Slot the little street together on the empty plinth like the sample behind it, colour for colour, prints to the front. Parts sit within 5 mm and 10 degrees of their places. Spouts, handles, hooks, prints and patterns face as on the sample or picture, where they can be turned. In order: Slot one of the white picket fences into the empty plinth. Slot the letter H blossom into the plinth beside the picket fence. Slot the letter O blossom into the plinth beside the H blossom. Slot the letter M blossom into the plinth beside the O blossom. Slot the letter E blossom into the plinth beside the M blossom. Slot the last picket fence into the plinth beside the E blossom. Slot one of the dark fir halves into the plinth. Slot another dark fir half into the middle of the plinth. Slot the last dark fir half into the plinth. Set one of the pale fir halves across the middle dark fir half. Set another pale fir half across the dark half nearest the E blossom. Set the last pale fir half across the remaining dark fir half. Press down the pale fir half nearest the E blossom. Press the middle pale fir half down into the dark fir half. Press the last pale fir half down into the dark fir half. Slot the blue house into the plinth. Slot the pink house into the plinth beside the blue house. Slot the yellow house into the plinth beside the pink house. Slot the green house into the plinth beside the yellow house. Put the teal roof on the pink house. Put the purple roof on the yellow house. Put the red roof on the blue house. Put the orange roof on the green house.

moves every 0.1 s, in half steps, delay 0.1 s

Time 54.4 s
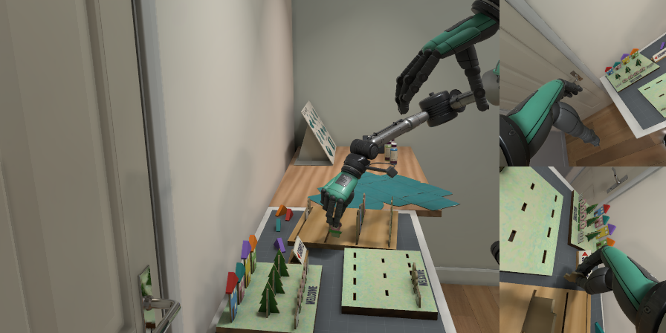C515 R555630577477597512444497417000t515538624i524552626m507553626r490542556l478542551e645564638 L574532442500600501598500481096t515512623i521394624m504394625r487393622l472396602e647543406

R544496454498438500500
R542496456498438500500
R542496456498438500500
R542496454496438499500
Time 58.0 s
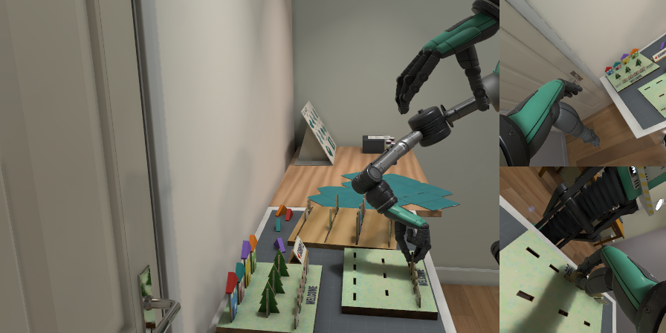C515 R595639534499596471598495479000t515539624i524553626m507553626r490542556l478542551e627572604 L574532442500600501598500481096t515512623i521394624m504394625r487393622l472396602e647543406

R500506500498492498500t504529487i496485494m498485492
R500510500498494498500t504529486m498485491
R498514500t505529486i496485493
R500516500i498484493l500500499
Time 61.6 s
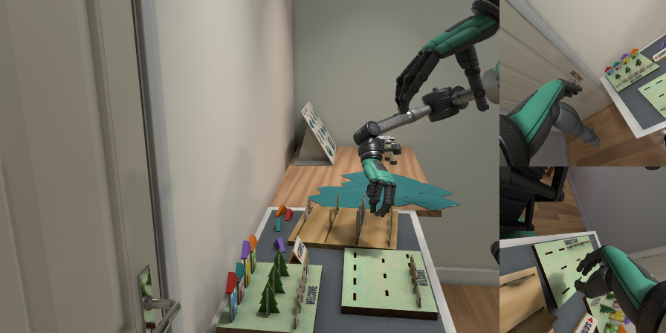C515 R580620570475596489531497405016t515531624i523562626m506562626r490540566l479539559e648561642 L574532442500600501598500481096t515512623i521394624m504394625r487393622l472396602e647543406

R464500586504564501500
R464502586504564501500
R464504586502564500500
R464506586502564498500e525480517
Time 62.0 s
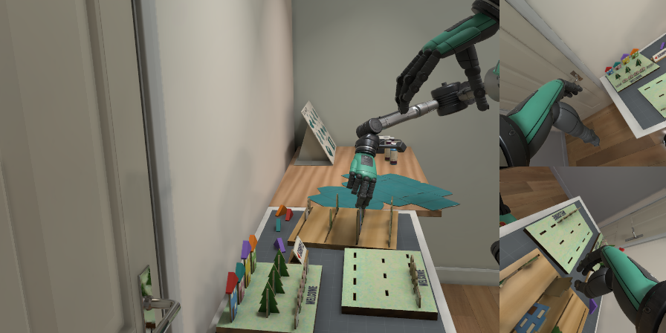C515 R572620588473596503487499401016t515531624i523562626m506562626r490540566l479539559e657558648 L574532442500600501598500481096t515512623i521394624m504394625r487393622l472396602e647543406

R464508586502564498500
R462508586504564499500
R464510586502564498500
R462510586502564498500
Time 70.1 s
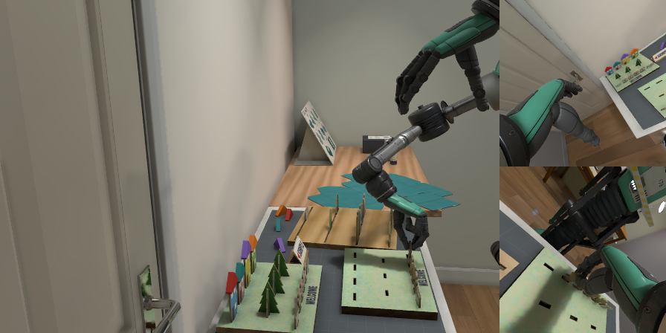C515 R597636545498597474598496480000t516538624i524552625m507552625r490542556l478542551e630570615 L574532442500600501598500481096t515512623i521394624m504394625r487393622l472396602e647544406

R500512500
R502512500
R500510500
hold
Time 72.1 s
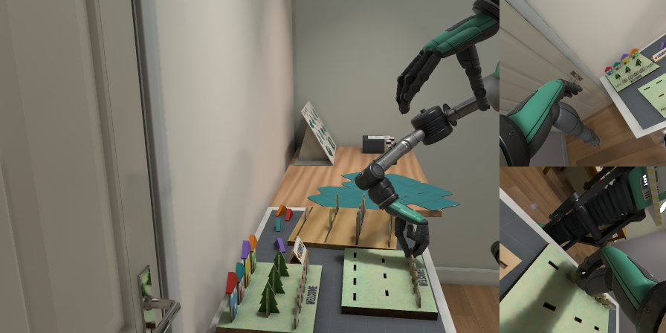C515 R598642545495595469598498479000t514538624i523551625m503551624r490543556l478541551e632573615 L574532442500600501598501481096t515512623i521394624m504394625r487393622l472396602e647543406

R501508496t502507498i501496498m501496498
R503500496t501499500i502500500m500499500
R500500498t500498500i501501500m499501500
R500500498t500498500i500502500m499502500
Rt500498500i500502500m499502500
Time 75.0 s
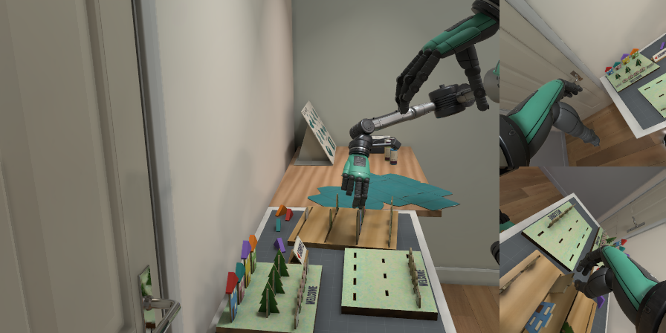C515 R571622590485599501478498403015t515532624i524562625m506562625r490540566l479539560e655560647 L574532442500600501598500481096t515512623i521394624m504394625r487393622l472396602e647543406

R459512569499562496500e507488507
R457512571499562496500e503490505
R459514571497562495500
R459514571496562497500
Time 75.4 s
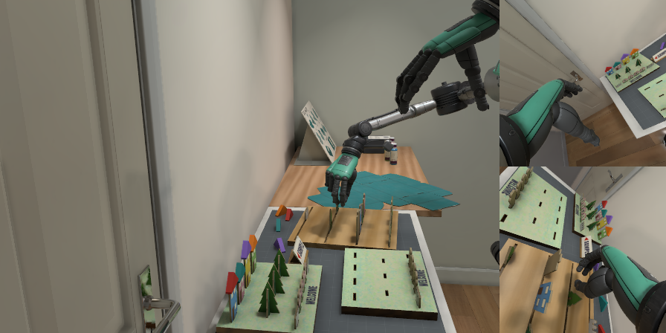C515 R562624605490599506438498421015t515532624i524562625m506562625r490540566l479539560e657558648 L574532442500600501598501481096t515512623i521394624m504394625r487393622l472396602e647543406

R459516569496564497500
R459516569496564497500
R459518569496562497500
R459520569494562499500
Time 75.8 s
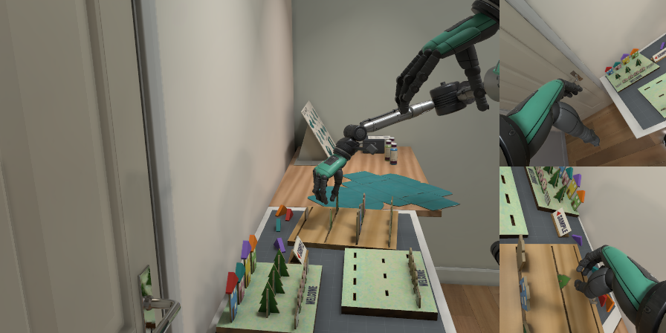C515 R554627619496600505410498456015t515532624i524562625m506562625r490540566l479539560e656558648 L574532442500600501598500481096t515512623i521394624m504394625r487393622l472396602e647543406

R459522569494562499500
R460524567496562499500
R463526562498558500500
R468528555498554502500
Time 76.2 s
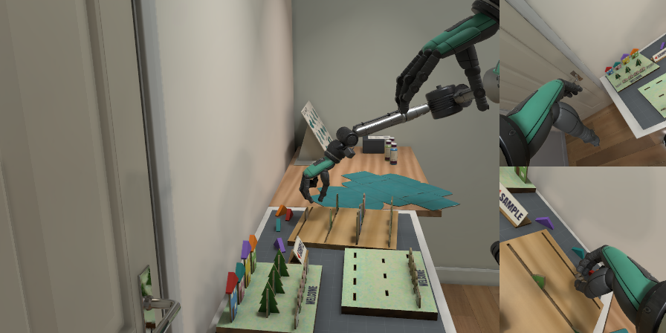C515 R546632633499600502400499498015t515532624i524562625m506562625r490540566l479539560e651560644 L574532442500600501598500481096t515512623i521394624m504394625r487393622l472396602e647543406

R477526540498542502500e472508476
R487522524498528502500
R494512511500514500500
hold
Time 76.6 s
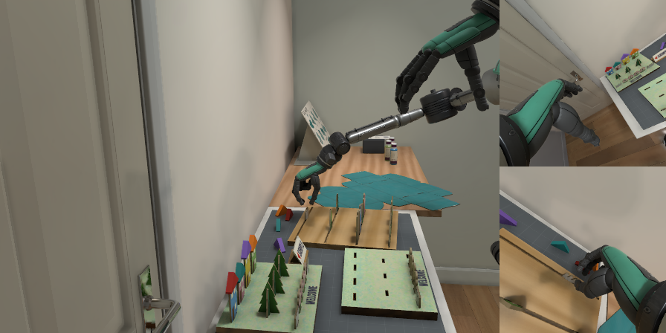C515 R540637642498600500404499528015t515532624i524562625m506562625r490540566l479539560e645562639 L574532442500600501598500481096t515512623i521394624m504394625r487393622l472396602e647543406

hold
hold
R498508498
R497518493
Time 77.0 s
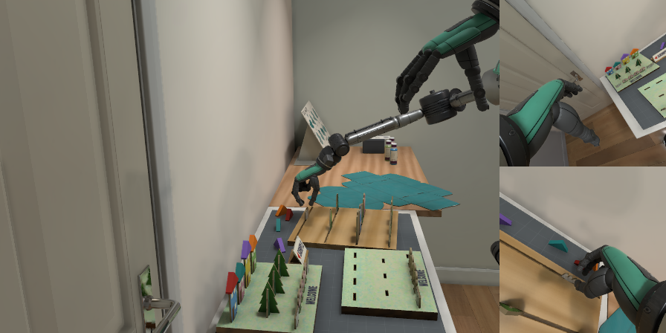C515 R540637642499600500405499530015t515532624i524562625m506562625r490540566l479539560e645563639 L574532442500600501598500481096t515512623i521394624m504394625r487393622l472396602e647543406

R497528493
R499530496t500502500i500499500m500498500
R500524498t500504500i500496500m500496500
R500516498
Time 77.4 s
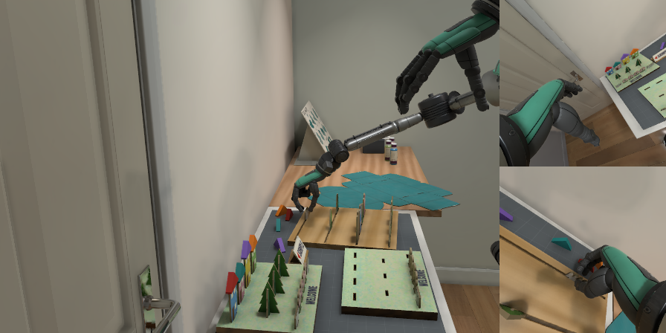C515 R540642641499600500405499530015t515532624i524562625m506562625r490540566l479539560e643565636 L574532442500600501598500481096t515512623i521394624m504394625r487393622l472396602e647543406

R500508500t500504500i500496500m500496500
Rt500503500i500496500m500496500
Rt500503500i500496500m500496500
Rt500503500i500496500m500496500
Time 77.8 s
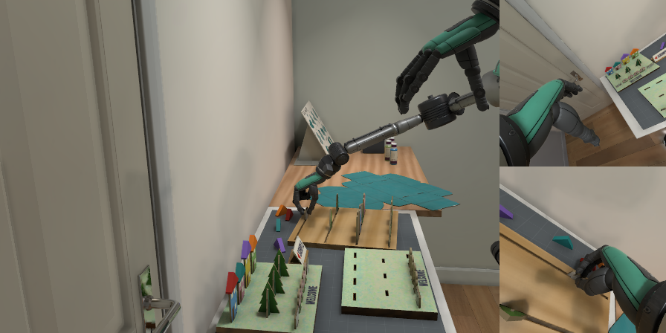C515 R540645641499600500405499530004t515537624i524556625m506556625r490540566l479539560e643566635 L574532442500600501598500481096t515512623i521394624m504394625r487393622l472396602e647543406

Rt500504500i500496500m500496500
Rt499500500i500498500m500501500
Rt500505498i499499499m500499499
Rt501510496i498497498m500496497r500500497l500500497
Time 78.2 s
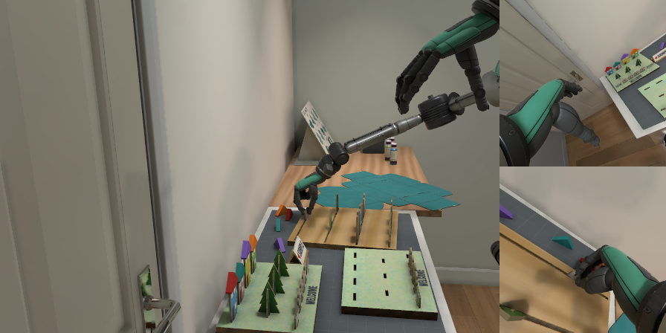C515 R540644641499600500405499530002t515537625i524554626m506554625r490540566l479539560e643566635 L574532442500600501598500481096t515512623i521394624m504394625r487393622l472396602e647543406

R500498500t501513495i498496498m499494497l501500497
R500488500t501511496i499495498
R500474500i499494498r500500497l501501498
R503460496l500500498
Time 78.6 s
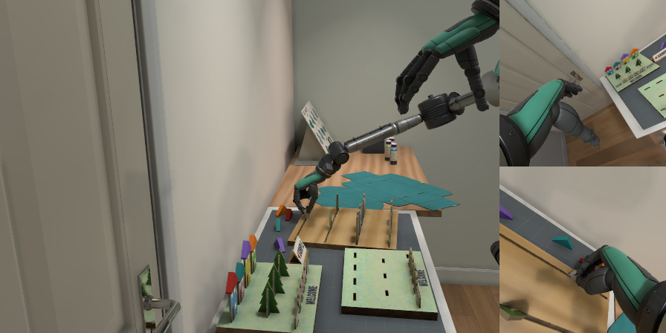C515 R540643641499600500405499530000t515540624i523554625m506554625r490540563l479539557e643566635 L574532442500600501598500481096t515512623i521394624m504394625r487393622l472396602e647543406

R506450491r500500497l500500498
R514438480r500500497l500500498
R524430464
R538432445500498500500r500501497l500501498
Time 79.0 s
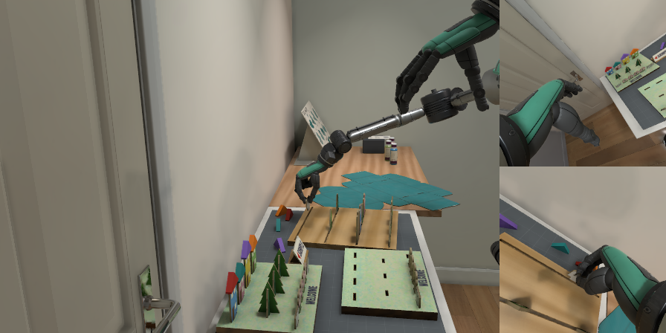C515 R541634639499600500405499530000t515539624i523554625m506554625r491540560l479540554e646562640 L574532442500600501598500481096t515512623i521394624m504394625r487393622l472396602e647543406

R549438430
R557450422500498500500e539476530
R560460416500498500500r499501499l500501498
R561470412500496500500
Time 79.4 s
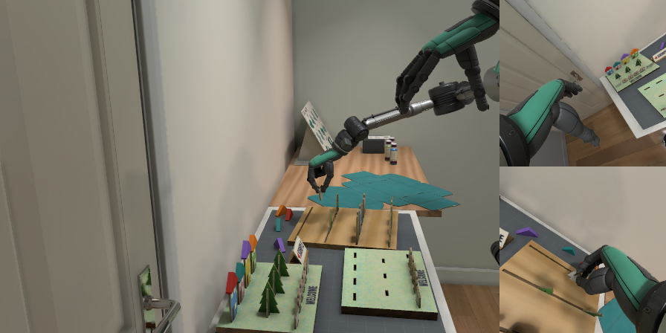C515 R552621625497600501404497529000t515539624i523554625m506554625r491541557l479541552e654558647 L574532442500600501598500481096t515512623i521394624m504394625r487393622l472396602e647543406

R563476411
R563484411r500501499
R564488409500498500500
R566494407500496500500
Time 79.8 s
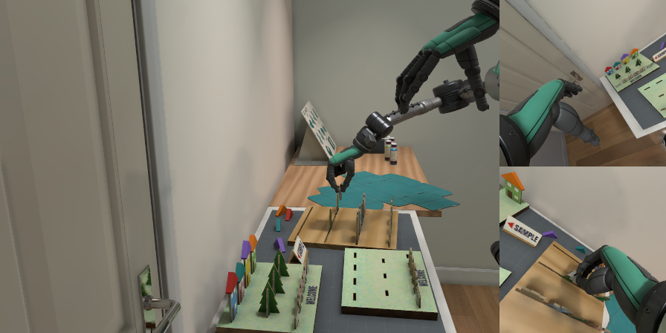C515 R563616609497600501404497527000t515539624i523554625m506554625r490542556l478541551e659557650 L574532442500600501598500481096t515512623i521394624m504394625r487393622l472396602e647543406

R566498409
R564506409e488514489
R564510409500498500500
R561514411500496500500
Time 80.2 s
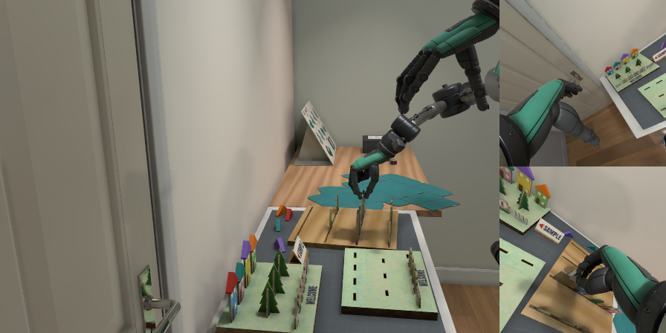C515 R578616589496600501403496526000t515539624i523554625m506554625r490542556l478541551e659559648 L574532442500600501598500481096t515512623i521394624m504394625r487393622l472396602e647543406

R563522413
R560532414500498500500
R560540416502498500500
R554550425e476544460
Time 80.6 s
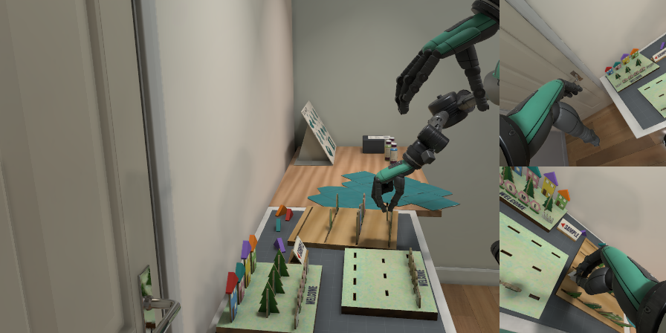C515 R590621571495600501403495524000t515539624i523554625m506554625r490542556l478541551e655566643 L574532442500600501598500481096t515512623i521394624m504394625r487393622l472396602e647543406

R546558436500498500500
R532562455500498500500
R520558471
R511546486500498500500
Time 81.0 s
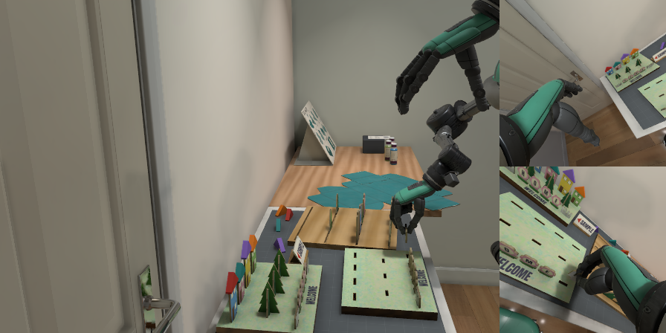C515 R599633559495600502403495523000t515539624i523554625m506554625r490542556l478541551e651575635 L574532442500600501598500481096t515512623i521394624m504394625r487393622l472396602e647543406

R505532495
R502516500
hold
R500500500
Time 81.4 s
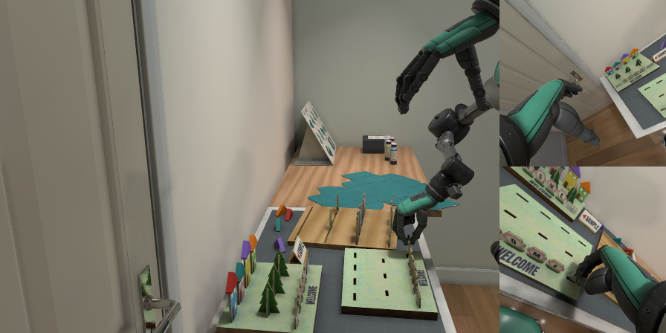C515 R600639558495600502403495522000t515539624i523554625m506554625r490542556l478541551e652579633 L574532442500600501598500481096t515512623i521394624m504394625r487393622l472396602e647543406

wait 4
R500498502
Rt500510497r500501500
hold
hold
R498504500499496504500
R498510498497494505500
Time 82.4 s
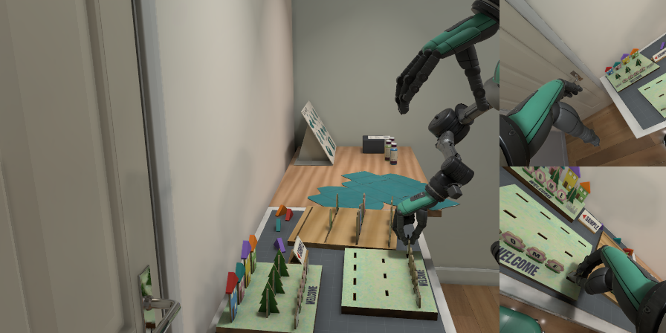C515 R600638558495600502403495522000t515539624i523554625m506554625r490543556l478541551e652579633 L574532442500600501598500481096t515512623i521394624m504394625r487393622l472396602e647543406

R500512498497494505500
R500508498
R500508500
R500510500
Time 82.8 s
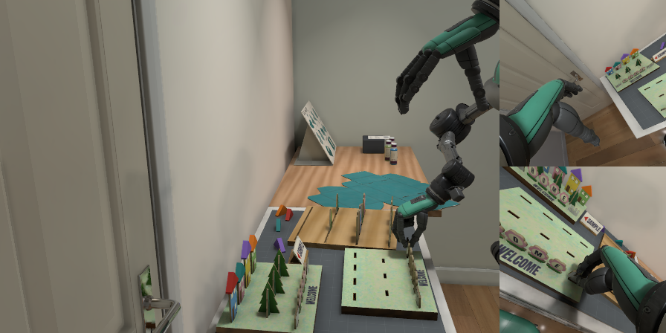C515 R599640558492600500402492519000t515539624i523554625m506554625r490543556l478541551e653579634 L574532442500600501598500481096t515512623i521394624m504394625r487393622l472396602e647543406

R500514500
R500516498
R500516500
R500512500e498498500
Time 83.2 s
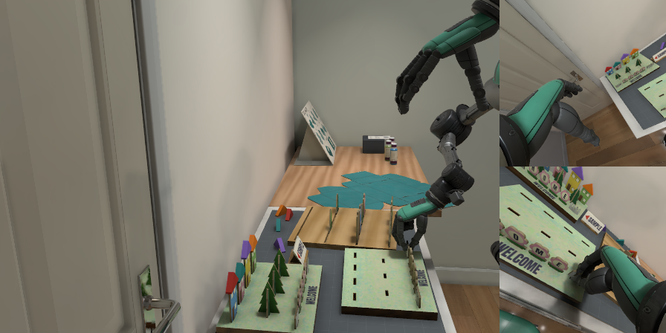C515 R599642558492600500402492519000t515539624i523554625m506554625r490543556l478541551e654580633 L574532442500600501598500481096t515512623i521394624m504394625r487393622l472396602e647543406

R500508500e496496501
R500504500500500502500
hold
hold
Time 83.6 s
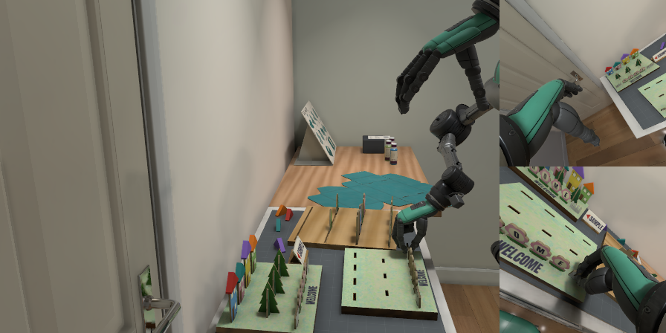C515 R599644558491600500402492519000t514539624i523554625m506554625r490543556l478541551e653579633 L574532442500600501598501481096t515512623i521394624m504394625r487393622l472396602e647543406

R500502502t501508497i499496498m500496498
R500500502t500503499i500499499m500499499
Rt500499500i500501500m500501500
Rt500499500i500501500m500501500
R500500500t500498500i500502500m500502500
Rt500498500i500503500m500503500
Rt500495500i500506500m500505500r500499501l500499501
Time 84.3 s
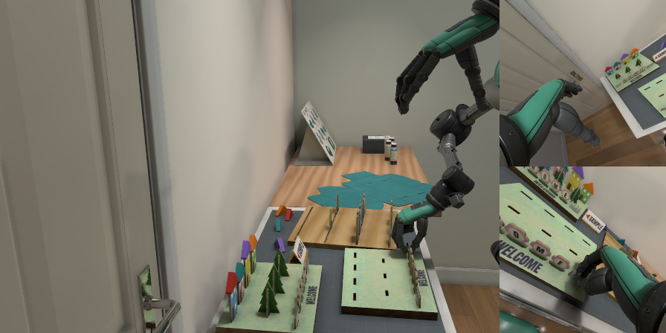C515 R599644558491600500402491519003t515537624i523555625m506555625r490543556l478541551e654579633 L574532442500600501598500481096t515512623i521394624m504394625r487393622l472396602e647543406

Rm500505500r500500503l501497503
Rr500499504l500498505
R500498500r500497504
R500488500m501501501r500498506l500500503
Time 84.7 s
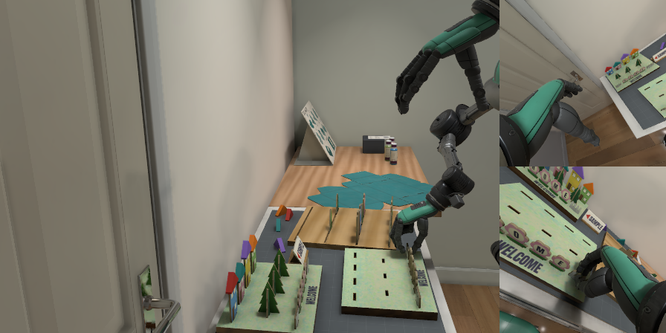C515 R599644558491600500402491519013t514533624i523561625m506561625r490542559l479539554e654579633 L574532442500600501598500481096t515512623i521394624m504394625r487393622l472396602e647543406

R500476502l500501503
R499466504t501499500l500501503
R500460510500502498500i500501501r500500502l501500502
R500454531
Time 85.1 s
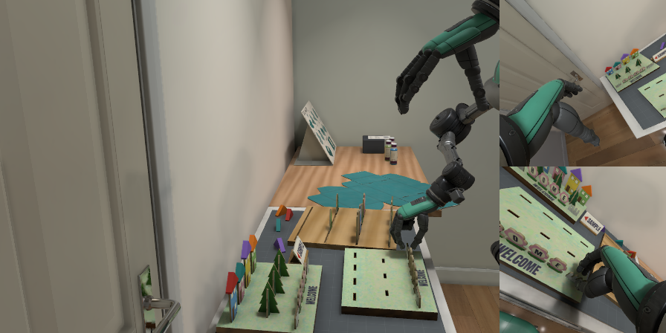C515 R599640558491600500402491519015t515532624i523561625m507562626r490540564l478540558e654578634 L574532442500600501598500481096t515512623i521394624m504394625r487393622l472396602e647543406

R499454553499504496500r500500501l501499501
R499460575499506496500e534450554
R499466592501508496500l500500501e545442558
R499474602501508496500e558440557
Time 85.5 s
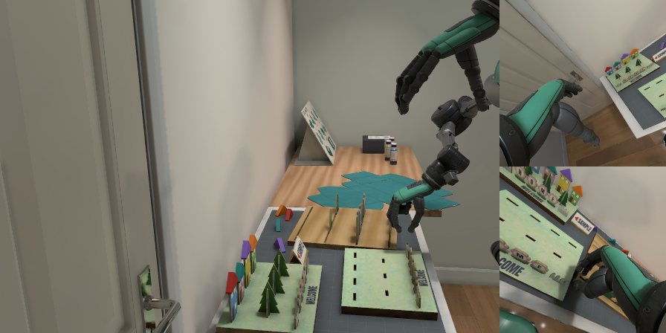C515 R599632568493600500403494521016t515532624i523562626m507562626r490540566l479539559e658571642 L574532442500600501598500481096t515512623i521394624m504394625r487393622l472396602e647543406

R499482602501508496500e563442552
R500492598499506496500
R499498592499506496500
R500506578
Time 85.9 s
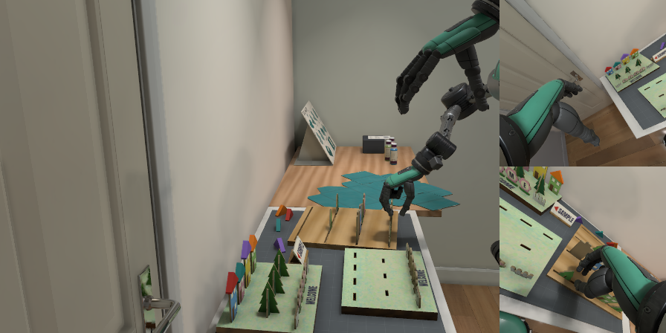C515 R599628588496600500404496526016t515532624i523562626m507562626r490540566l479539560e670560652 L574532442500600501598500481096t515512623i521394624m504394625r487393622l472396602e647544406

R502512562500504498500
R502516541500504498500
R499516522
R500512508
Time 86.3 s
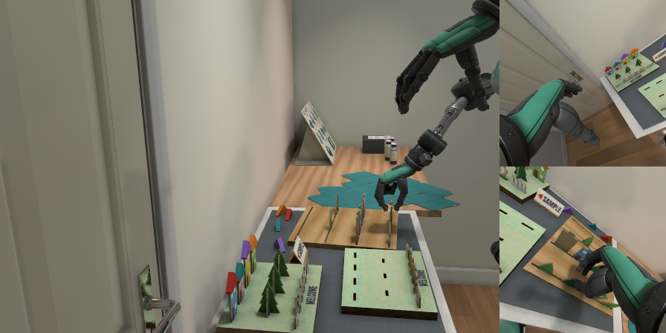C515 R599630601498600500404498529016t515532624i523562626m507562626r490540566l479539560e677554656 L574532442500600501598500481096t515512623i521394624m504394625r487393622l472396602e647543406

hold
R500500500
hold
R500500500
R500508502
R502516502500502498500
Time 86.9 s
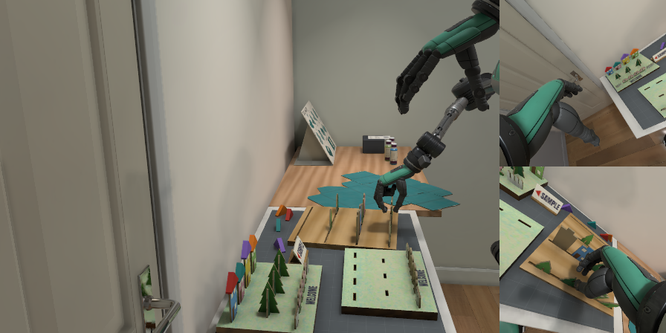C515 R599631602498600500404498530016t515532624i523562626m507562626r490540566l479539560e678554656 L574532442500600501598500481096t515512623i521394624m504394625r487393622l472396602e647543406

R502524502
R502526500t500501501i500496500m500497500
R502522500t500504501i500494500m500494500
R500514500t500504500i500493499
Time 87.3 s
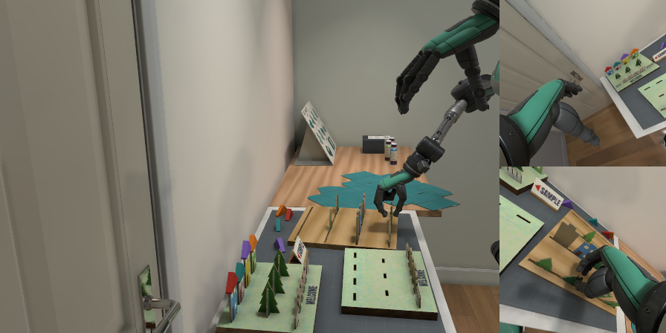C515 R599636603499600500405499530015t515532624i523562626m507561626r490540566l479539560e677556655 L574532442500600501598500481096t515512623i521394624m504394625r487393622l472396602e647543406

R500508502t500506500i500493500m500494500
Rt500506500i500494500m500494500
Ri500495500m500495500
Rt500502499i500497499m500498499
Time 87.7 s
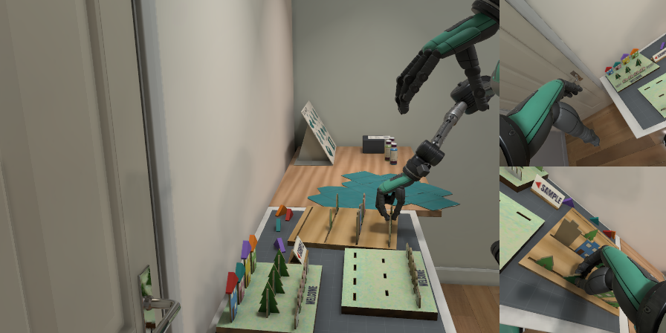C515 R599638603499600500405499530002t515537625i524554626m507554626r490540566l479539560e677557655 L574532442500600501598500481096t515512623i521394624m504394625r487393622l472396602e647543406

Rt500507497i499496498m499497498r500500499l500500499
Rt501513495i498494498m499495497r500500497l500500497
Rt501515495i498494498m499494497l501500497
Ri498493497r500500497
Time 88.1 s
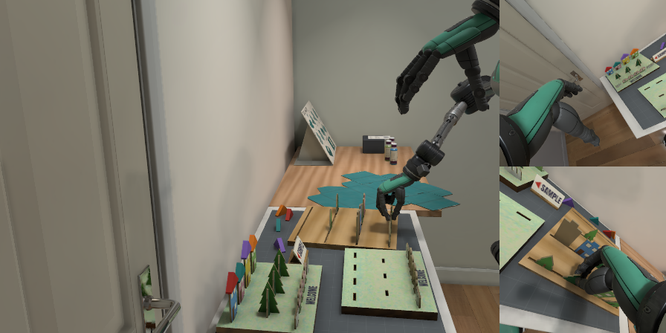C515 R599638603499600500405499530000t515538624i524552626m506553626r490540565l479539559e677557655 L574532442500600501598500481096t515512623i521394624m504394625r487393622l472396602e647543406

R500498498r500500497l501501498
R500488498l500500498
R500474500r500500497l500500498
R500458500r500500497l500500498
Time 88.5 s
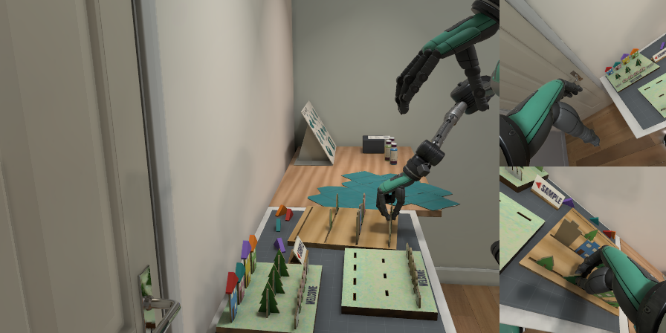C515 R599637603499600500405499530000t515538624i523552626m506553626r490540561l479540555e677557655 L574532442500600501598500481096t515512623i521394624m504394625r487393622l472396602e647543406

R499446494500498500500
R494432480r500501497l500501498
R487424463500498502500e478486499
R480424439500498502500
